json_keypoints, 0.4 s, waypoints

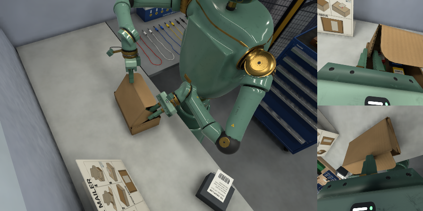R 444 -68 218, 11 32 -94, -32 -88 -34, 0. L 429 96 132, 89 -5 -45, -6 -100 0, 17. Base. Camera 687 482 945, -33 -43 -84, -87 49 10
{"right": {"points": [430.2, -106.5, 330.7, 446.7, -58.8, 221.4, 440.3, -76.5, 214.6]}, "left": {"points": [322.4, 102.8, 186.6, 428.1, 77.8, 132.4, 430.5, 114.7, 132.6]}, "base": [0.0, 0.0, 0.000]}

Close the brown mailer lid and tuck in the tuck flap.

{"right": {"points": [430.5, -106.8, 329.0, 447.1, -59.3, 219.7, 440.7, -77.0, 212.8]}, "left": {"points": [291.5, 120.5, 190.3, 396.5, 95.5, 134.7, 398.9, 132.5, 135.0]}}
